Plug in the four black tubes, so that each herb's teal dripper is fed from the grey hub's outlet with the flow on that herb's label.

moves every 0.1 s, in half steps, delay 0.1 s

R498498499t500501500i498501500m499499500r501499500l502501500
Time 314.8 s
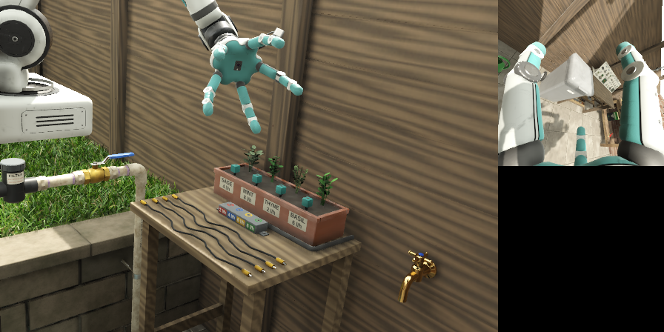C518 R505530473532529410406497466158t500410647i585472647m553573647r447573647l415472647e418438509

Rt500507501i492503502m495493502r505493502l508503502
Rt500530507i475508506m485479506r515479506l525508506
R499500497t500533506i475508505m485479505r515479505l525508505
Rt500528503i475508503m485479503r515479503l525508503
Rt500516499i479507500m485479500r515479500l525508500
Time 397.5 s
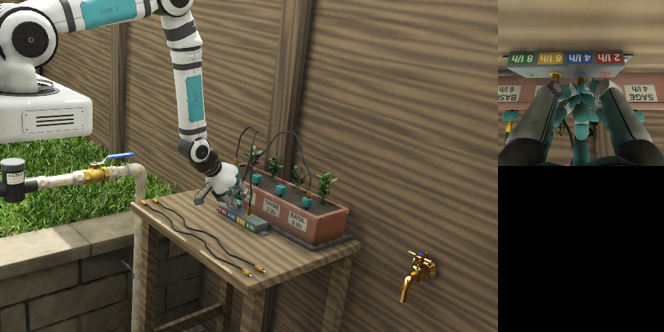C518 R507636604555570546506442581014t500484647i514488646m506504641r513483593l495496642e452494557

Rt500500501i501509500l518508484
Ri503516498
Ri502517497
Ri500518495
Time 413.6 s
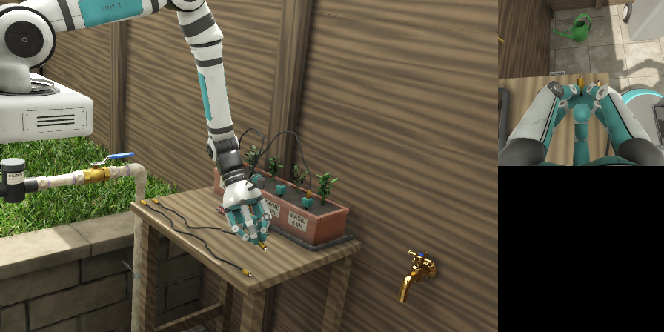C518 R518633533541579455417553518012t500485647i514498648m504504640r513483593l494496641e461490542

R500494500503502499500t500509496
Rt500510495
Rt500511494
R498492499503502499500
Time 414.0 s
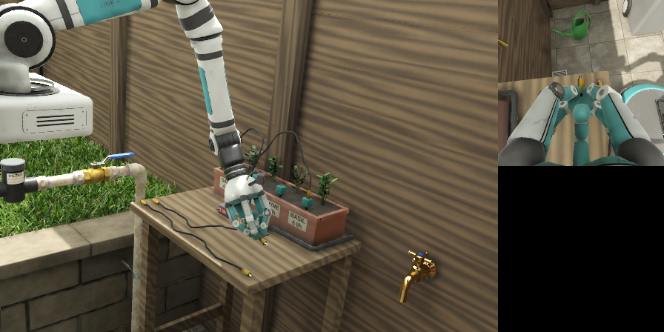C518 R518632533540580456418553521011t500486647i514499648m504505640r513483593l494496641e460487541

R497476505511508497500t500506496
R498462512518516496500t500501499
R501458516521518495500t500499500
R501474512514512496500
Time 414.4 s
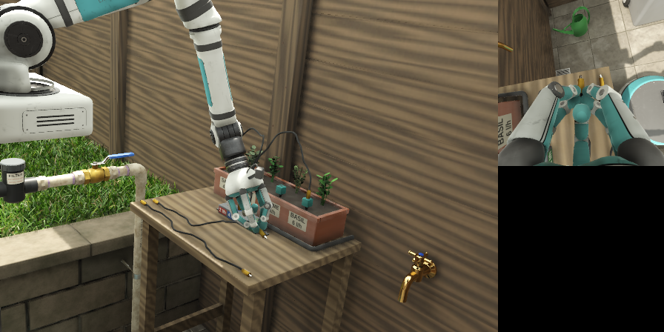C518 R518627535539583460420553530011t500486647i514498648m504504640r513483593l494496641e458482540

Rt500503499
Rt500506498
Rt500508497
Rt500509495
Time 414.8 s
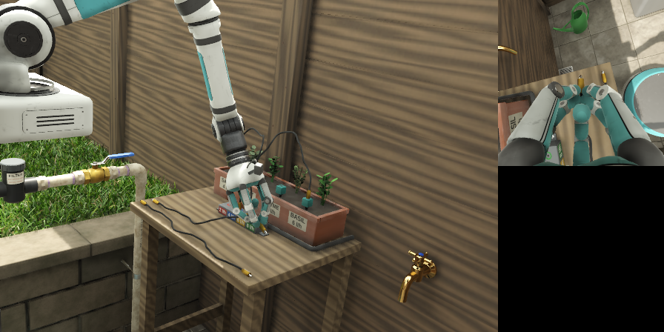C518 R518624537539584462423552537012t500485647i514498648m504504640r513483593l494496641e457479539

Rt500510494
R498496499t500510494
R499490502505504498500t500506497
R500482509511508497500t500501499
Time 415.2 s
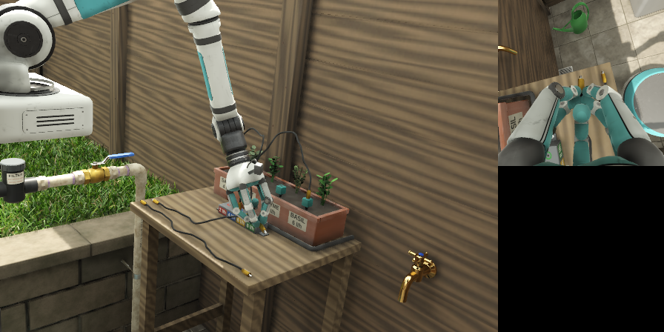C518 R518624537539584463423552538011t500487646i514499648m504505640r513483593l494496641e457479539

R502472517518514496500t500499500
R505464525525520495500
R505464530528522494500t500503499
R505466532529522493500t500506498
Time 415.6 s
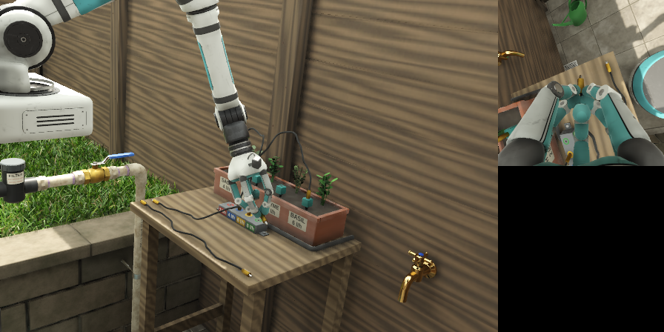C518 R519619541538587469429549551012t500485647i514498648m504504640r513483593l494496641e454474537

R506470535531522494500t500508496
R505472537530522495500t500509495
R505474537529522497500t500510494
R507474538530522495500t500507496
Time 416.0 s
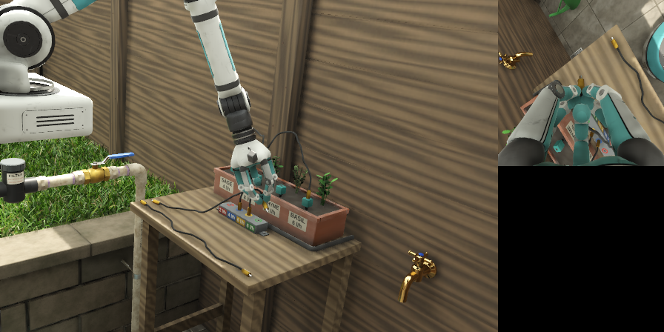C518 R520612550538591484443537574011t500486646i514498648m504504640r513483593l494496641e451468535

R507478538531522496500t500502499
R506480540530522498500t500500501
R507482542530522498500
R507484542530522498500t500501499
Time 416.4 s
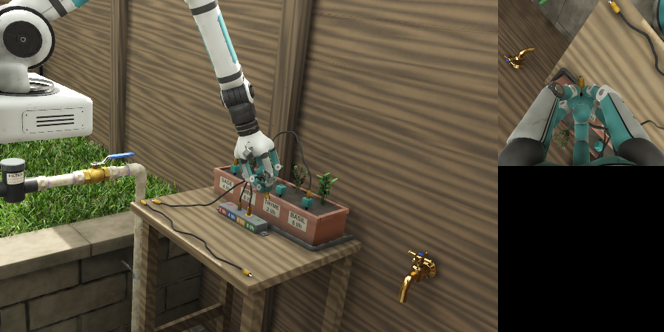C518 R522608559538592498458519588012t500485647i514498648m504504640r513483593l494496641e449465533

R507484542530522498500t500503497
R509486543530522498500t500505496
R508488545530520500500t500507495
R510490546530520500500t500506496
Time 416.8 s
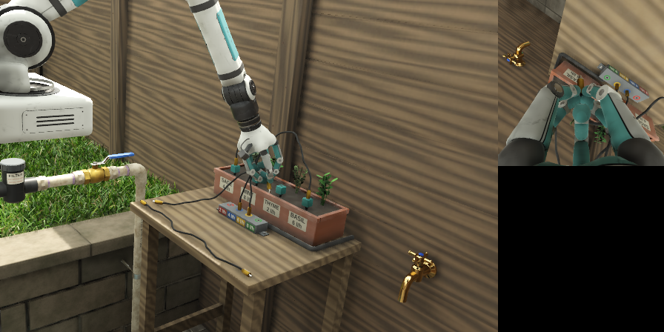C518 R524605570540591512473499596012t500485646i514498648m504504640r513483593l494496641e448464533

R510492549530522500500t500502500
R509496548530522500500t500500501
R510498549531520501500
R511498551531520501500t500501500
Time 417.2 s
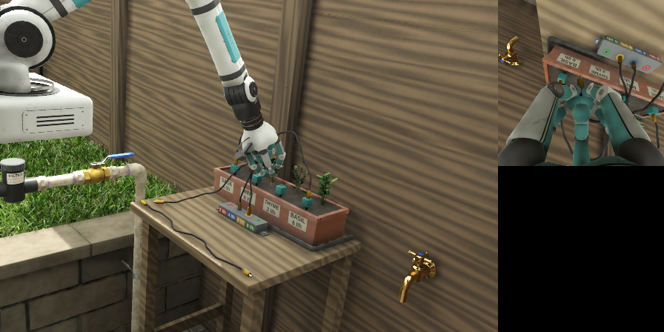C518 R527604581543587525489478597012t500485647i513498648m504504640r513483593l494496641e449466535

R513502552531522501500t500503499
R513506552531522501500t500506498m488485484
R518512552531520501500t500508497
R521516554529518502500t500509495
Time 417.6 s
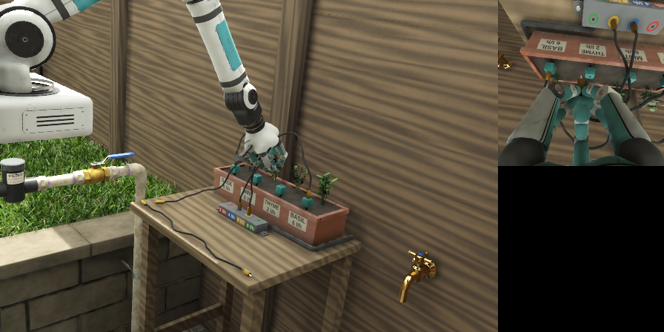C518 R530604593547580537505456590011t500486647i513498648m504504640r513483593l494496641e450470538

R524522549522512501500t500509494
R523526537512506499500t500503498l518507484
R513518518505502498500t500499500
R504504505t500499501m489484484
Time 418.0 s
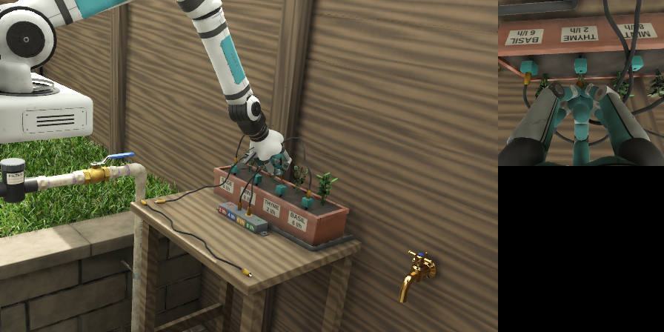C518 R535609602550575543512445583010t500487646i511497647m503505640r513483593l494497640e454479543

hold
Rm489485484
Rt500501499
Rt500502498
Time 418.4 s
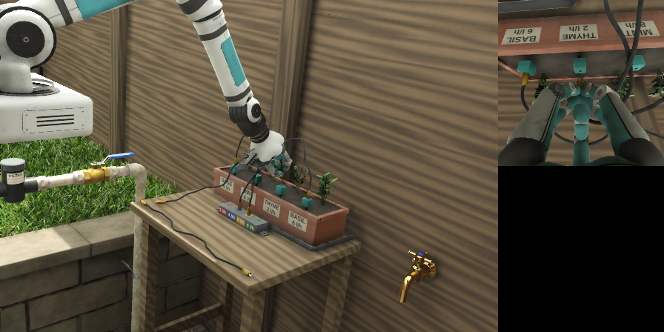C518 R536610603550575544511444582011t500485647i511496647m503504640r513483593l495496640e455480543

Rt500504497
Rt500502499
hold
R498502499t500501500
R498508499
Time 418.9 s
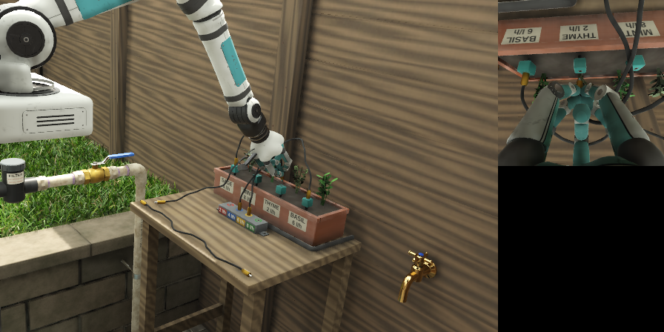C518 R536610603550575544511444582011t500485647i511496647m503504639r513483593l495496640e455480543

R498512499
R498512499
R500510500
R502506501
